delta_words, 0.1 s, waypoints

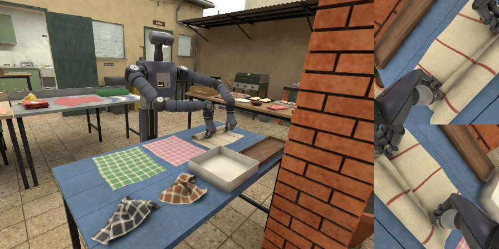R 158 500 1230, -38 89 25, 75 45 -48, 0, tips 14 44 125, 22 51 126, 4 50 127, -13 48 122, -28 49 110. L 328 501 1389, -24 89 39, -46 -46 76, 0, tips 16 -52 121, 24 -61 127, 5 -39 120, -12 -47 122, -28 -49 109. Base. Camera 529, 1 32 95, 100 -4 0

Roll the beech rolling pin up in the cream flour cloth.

R left 1 tipaway 0 open 30t502479499i499519499m500519498r500516499l500517500 L right 2 tipaway 0 open 28t499532503i497494499m500476504r500482499l500481500 B500500500
